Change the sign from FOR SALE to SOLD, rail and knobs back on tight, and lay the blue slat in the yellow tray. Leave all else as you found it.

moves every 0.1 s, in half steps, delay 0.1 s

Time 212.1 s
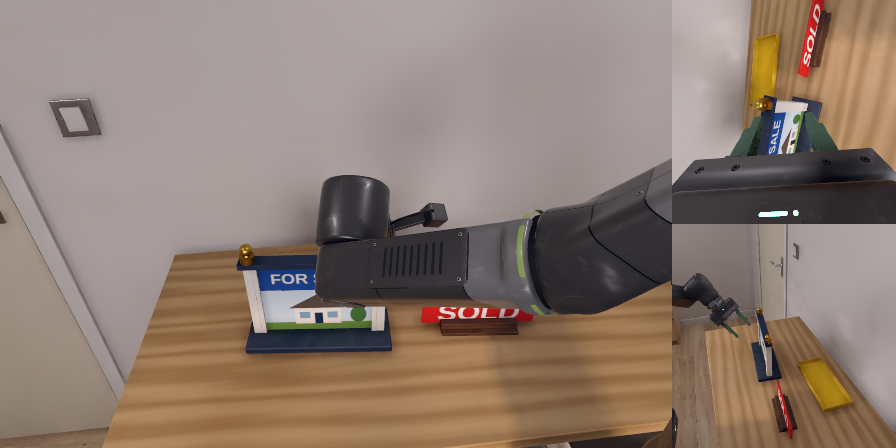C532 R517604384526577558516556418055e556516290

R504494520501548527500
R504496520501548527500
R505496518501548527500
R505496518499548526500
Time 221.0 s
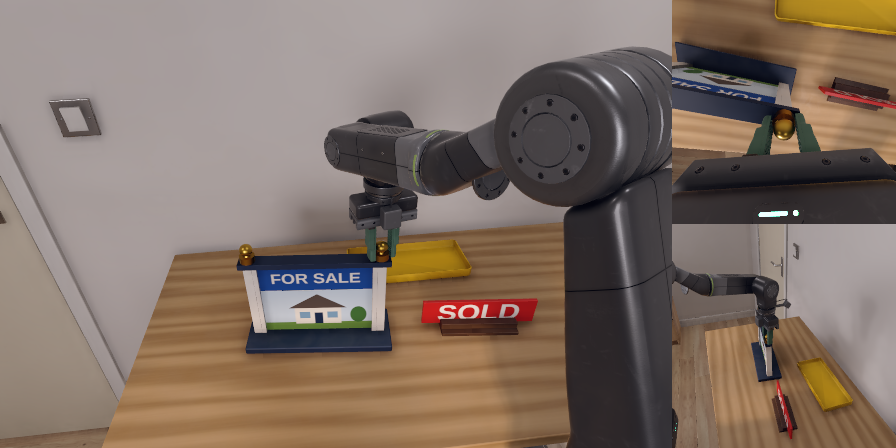C532 R518620406500600500596500527029e545528324

R501498498500606500500
R501498498502612501500
R502498496502612501500
R502498496500612500500
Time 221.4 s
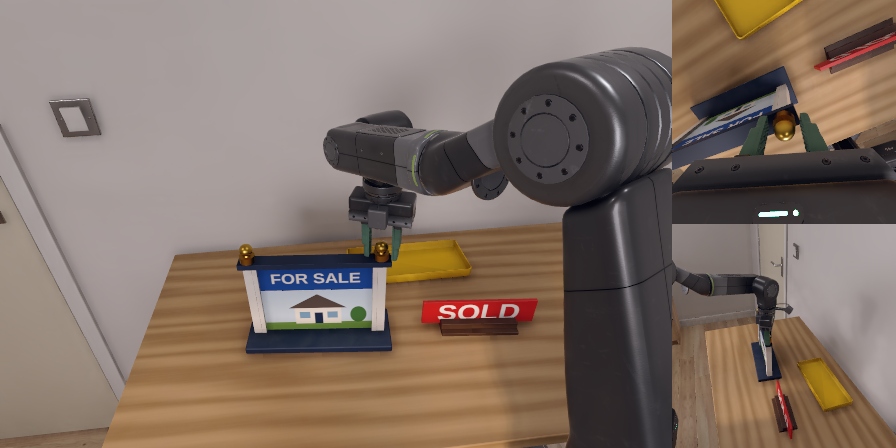C532 R518620407500600500591500458041e545528324

R503498499500612500500
R503498499500612500500
R502498496502610501500
R502498496502610501500
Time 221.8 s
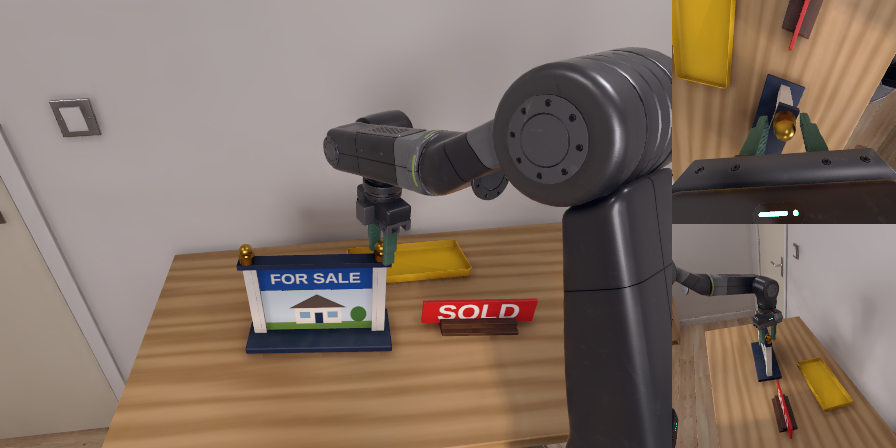C532 R518620407501600500521500402041e545528324

R502498496500612500500
R501498498499612502500
R501500498500612500500
R503498499500612500500
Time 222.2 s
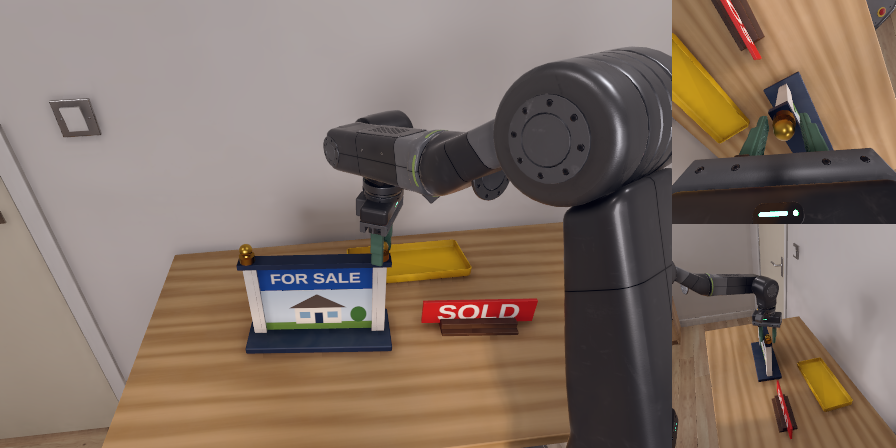C532 R518620406500600500451500413041e545528324

R501498498502610501500
R501498498502610501500
R502498496500612500500
R503498499500612500500
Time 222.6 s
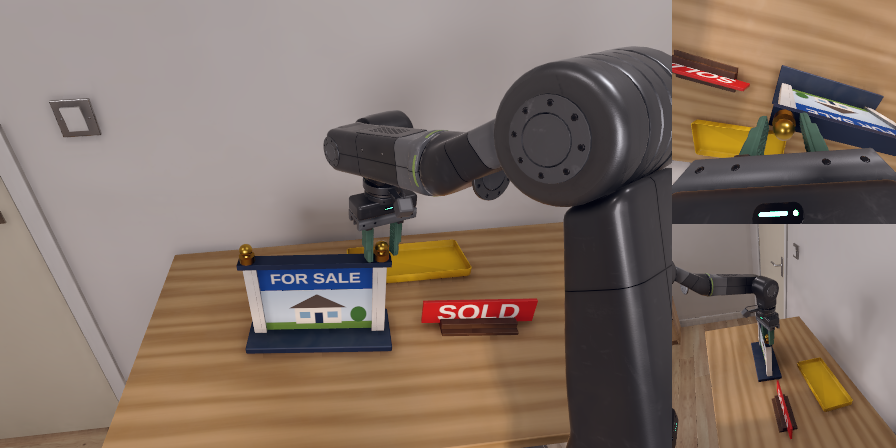C532 R518620406500600500403501476041e545528324

R503498499500612500500
R502498496502612501500
R502498496502612501500
R502498496502610501500
